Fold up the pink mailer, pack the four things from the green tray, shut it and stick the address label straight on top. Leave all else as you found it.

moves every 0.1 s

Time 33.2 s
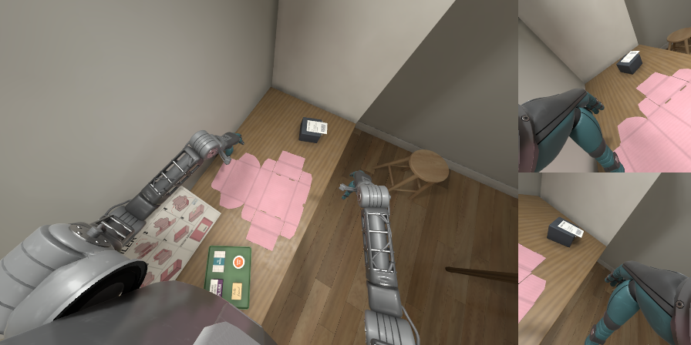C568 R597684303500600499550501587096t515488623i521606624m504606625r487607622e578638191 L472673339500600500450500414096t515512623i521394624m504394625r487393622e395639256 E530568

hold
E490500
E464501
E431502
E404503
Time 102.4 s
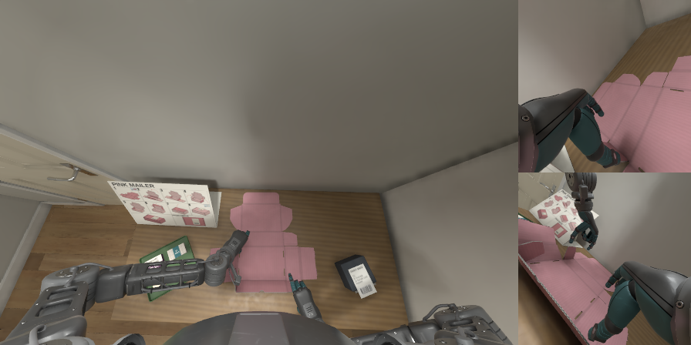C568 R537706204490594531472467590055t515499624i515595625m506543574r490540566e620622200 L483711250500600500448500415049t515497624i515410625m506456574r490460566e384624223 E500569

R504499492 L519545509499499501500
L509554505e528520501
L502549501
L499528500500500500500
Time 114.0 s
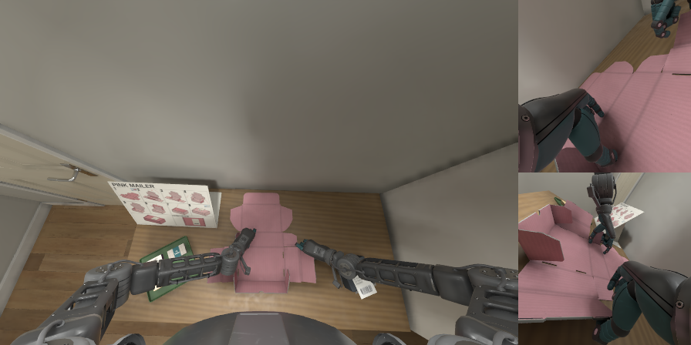C568 R555726240488599507413486548029t516516607i516577608m506544574r490540566e632605221 L488733253501600500448500415044t512493624i515411625m506456573r490460565e399635223 E500569

R468462500e505489504
R464466500e500494514
R460472500e494502520
R472484498t501500500e495504514
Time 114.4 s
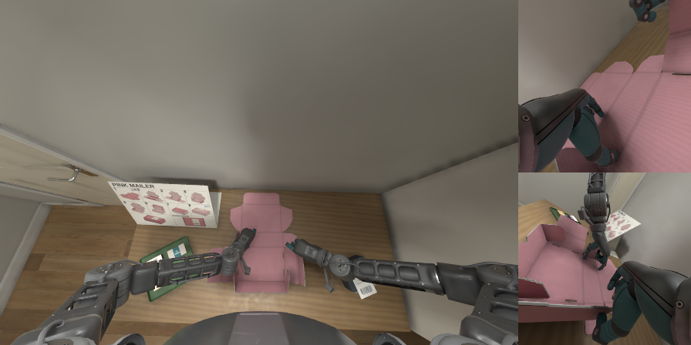C568 R540710241488599507413486548029t516516607i516577608m506544574r490540566e632603225 L488733253501600500448500415044t512493624i514411625m506456573r490460565e399635223 E500569

R502501498e500500500
R529517498
R539527499
R539523498t500501500
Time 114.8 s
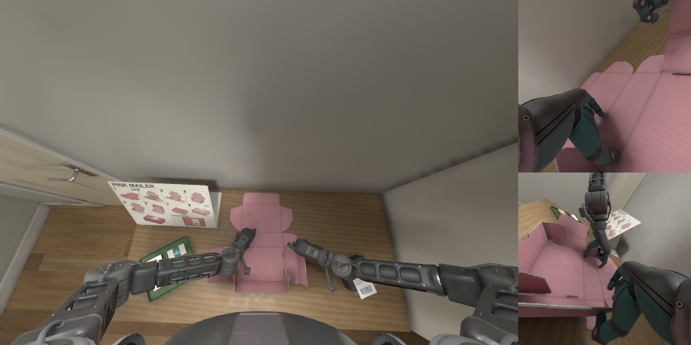C568 R546714241488599507413486548030t516516607i516577608m506544574r490540566e633602222 L488733253501600500448500415044t512493624i514411625m506456573r490460565e399635223 E500569

R544507498
R541494498
R525493499
hold
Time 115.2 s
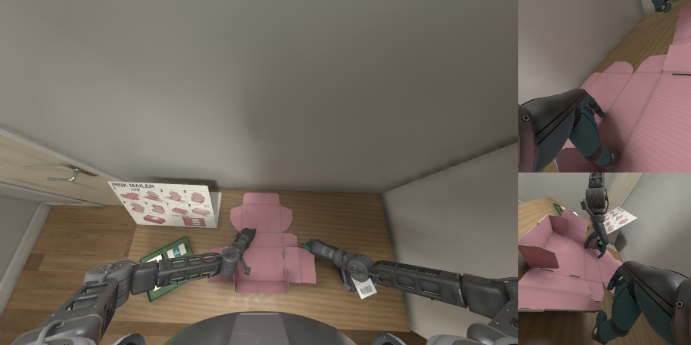C568 R560715240488599507413486548029t516517607i516577608m506544574r490540566e637596217 L488733253501600500448500415044t512493624i514411625m506456573r490460565e399635223 E500569

Rt500499500
hold
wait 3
R501500498
hold
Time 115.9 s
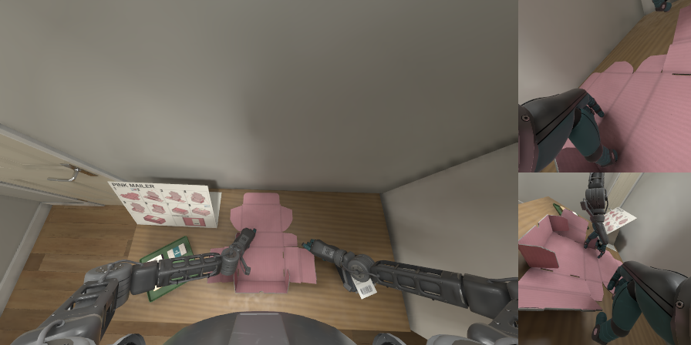C568 R560715240488599507413486548030t516516607i516577608m506544574r490540566e637596217 L488733253501600500448500415044t512493624i515411625m506456573r490460565e399635223 E500569

hold
hold
R493499513
R486498527
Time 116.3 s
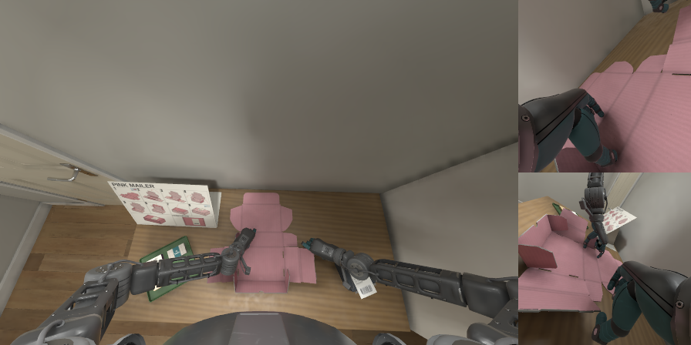C568 R560715241488599507413486548030t516516607i516577608m506544574r490540566e637596217 L488733253501600500448500414044t512493624i514411625m506456573r490460565e399635223 E500569

R481501532e492512514
R482507524
R482516516
R481523510
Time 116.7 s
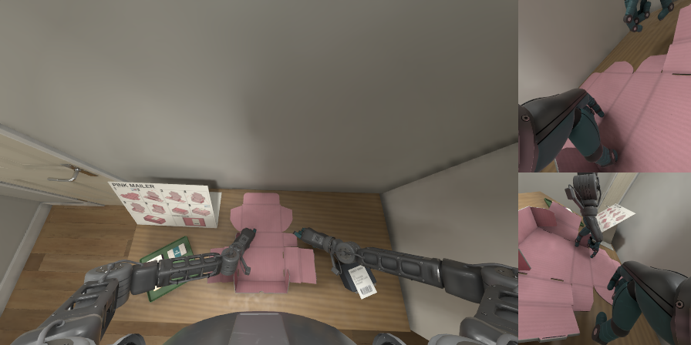C568 R552717253488599507413486548030t516516607i516577608m506544574r490540566e633602222 L488733253501600500448500415044t512493624i515411625m506456573r490460565e399635223 E500569

R481530502
R482534499
R489537497e479528505
R496534499e481522507
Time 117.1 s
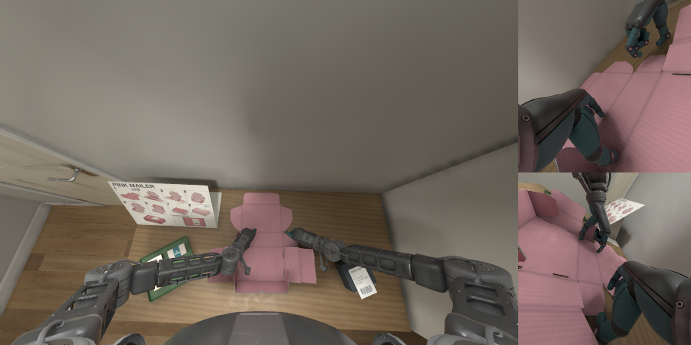C568 R545732253488599507413486548030t516516607i516577608m506544574r490540566e625614225 L488733253501600500448500415044t512493624i515411625m506456573r490460565e399635223 E500569

R501522499e488512506
Re495504502
hold
hold
hold
